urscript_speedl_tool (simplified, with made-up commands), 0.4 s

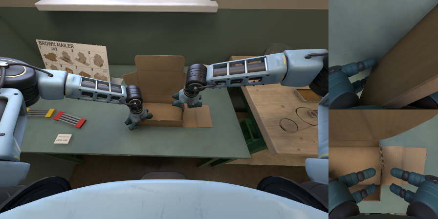R 104 483 342, 0 98 22, 100 1 -4, 25, tips 19 -20 109, 19 20 109, -19 20 109, -19 -21 109. L -131 583 285, -4 100 -4, 77 6 64, 26, tips 18 21 110, 19 -21 110, -19 -21 110, -19 21 110. Base. Head 0 57. Camera 583, 0 84 54, 100 0 0

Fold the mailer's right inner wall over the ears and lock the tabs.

right: speedl(in_tool([-0.002, 0.077, -0.003, 0.27, -0.13, 0.04]), a=5)
right: rq_move(198)
right: set_thumb([0.000, 0.000, 0.000])
right: set_index([0.000, 0.000, 0.000])
right: set_middle([0.000, 0.000, 0.000])
right: set_ring([0.000, 0.000, 0.000])
left: speedl(in_tool([-0.001, -0.011, -0.135, 0.00, 0.00, 0.00]), a=5)
left: rq_move(63)
left: set_thumb([0.001, 0.060, 0.050])
left: set_index([0.000, -0.052, 0.045])
left: set_middle([0.000, -0.054, 0.048])
left: set_ring([0.000, 0.066, 0.050])
set_base([0.000, 0.000, 0.002])
set_head([0.00, 0.00])
